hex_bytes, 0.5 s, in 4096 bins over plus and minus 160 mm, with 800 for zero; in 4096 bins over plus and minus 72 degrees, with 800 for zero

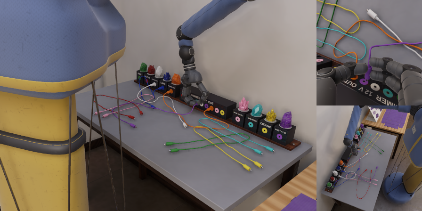R 211 658 1497, 23 93 -28, -72 36 59, 2, tips 0 -14 158, 15 9 160, -15 12 160. Base. Camera 723, 1 41 91, 100 -2 0

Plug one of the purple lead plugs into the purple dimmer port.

7687DF9207F9819834FFF8007B584180083D83380083E833800800800
